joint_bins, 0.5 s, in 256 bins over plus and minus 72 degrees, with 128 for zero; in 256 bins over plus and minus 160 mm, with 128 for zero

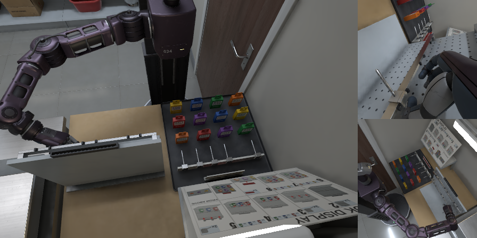R joints 102 75 -101 61 136 -77 -116, 497 -454 1084, 48 -2 -88, 3 100 0, 21, tips 13 16 91, 14 63 92, 5 36 62, -8 34 56, -18 33 50. Torso joints 709. Base. Camera 783 -148 1768, -44 13 -89, 21 98 4

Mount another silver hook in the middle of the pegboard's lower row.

129 137 132 178 113 152 164 65 128 128 128 128 128 128 128 128 128 128 128 128 128 128 128 128 128 128 128
